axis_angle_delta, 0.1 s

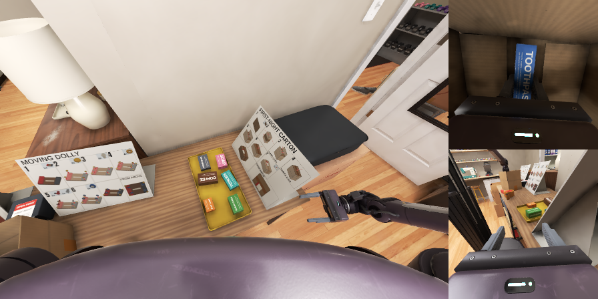R 286 -327 132, -3 98 -21, 100 4 0, 80. L 92 749 27, 17 11 -98, 55 -83 0, 36. Base. Head 0 54. Camera 125 1 751, 59 0 -81, 0 -100 0

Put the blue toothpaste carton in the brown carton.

left position: 0.0 0.0 0.0; rotation: 0.65 -0.75 0.12 0.1; gripper: 7.4
base: 0.0 0.0 0.0
head: -0.2 0.0
